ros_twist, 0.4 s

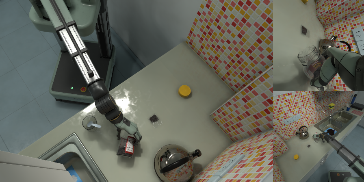R 664 490 922, 56 -2 -83, 3 100 0, 68, tips 15 6 124, 21 91 125, 4 88 125, -12 86 121. Camera 838 521 2004, -36 -2 -93, -13 99 3

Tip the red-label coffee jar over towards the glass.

twist: {linear: {x: -0.001, y: 0.001, z: -0.031}, angular: {x: 0.00, y: 0.06, z: 0.00}}
gripper: {position: 0.053}
thumb: {thumb_x: 0.000, thumb_y: 0.000, thumb_z: 0.000}
index: {index_x: 0.000, index_y: 0.000, index_z: 0.000}
middle: {middle_x: 0.000, middle_y: 0.000, middle_z: 0.000}
ring: {ring_x: 0.000, ring_y: 0.000, ring_z: 0.000}
